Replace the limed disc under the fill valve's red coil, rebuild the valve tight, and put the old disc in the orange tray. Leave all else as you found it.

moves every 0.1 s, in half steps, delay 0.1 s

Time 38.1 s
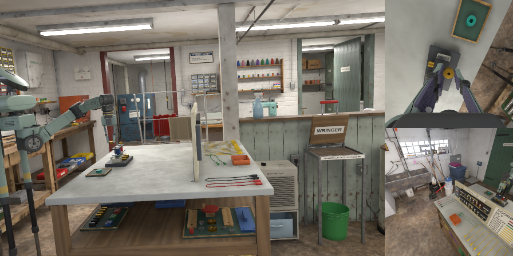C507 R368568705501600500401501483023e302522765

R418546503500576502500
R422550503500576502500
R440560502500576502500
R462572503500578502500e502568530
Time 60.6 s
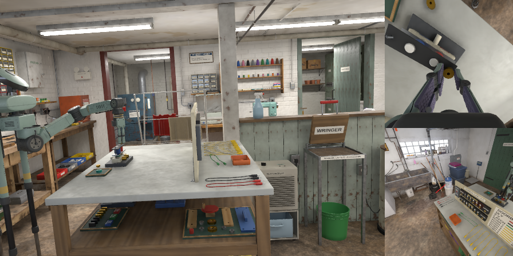C507 R376575740499600500440500580023e295528775

R502498500502392498500e498498500
R502500500502392500500e502506500
R502498500500392500500
R502498500500390500500
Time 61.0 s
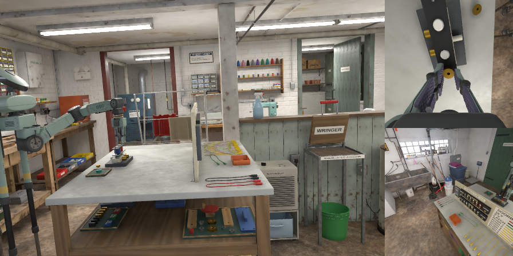C507 R376575739500600500401500513023e295529775

R502498502500392500500e495484495
R502500502500398500500e500502502
R502500502500436500500
hold
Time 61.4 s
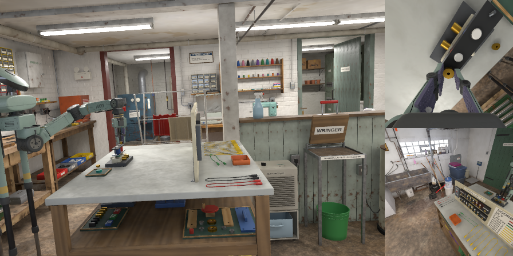C507 R376575739500600500420499439023e294526774

hold
hold
R500500502500506500510
R500500502500518500507
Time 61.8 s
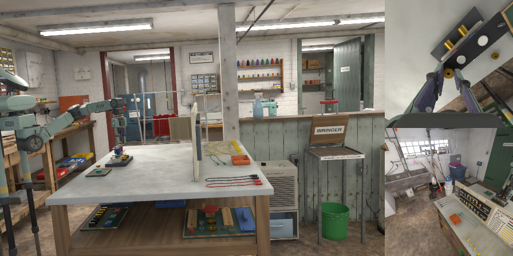C507 R376574739500600500428499431023e294526774

R500500502500556500500
R500500500500596500500e509528509
R500500500500614500500
R500500500500620500500
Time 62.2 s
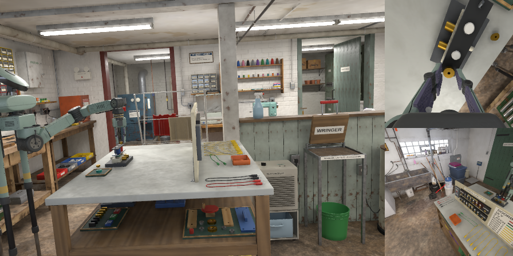C507 R376574740500600500403500475030e295529775

R500500498500616500500
R500502498500620500500
R502502500500620500500
R500500502500620500500
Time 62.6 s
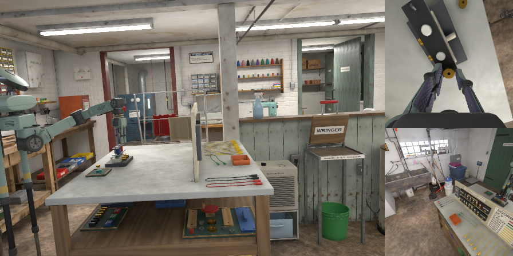C507 R376575739500600500418500558030e297535777

R500500500500618500500
R500500500500618500500e498500500
R500500500500620500500
R500498500500618500500
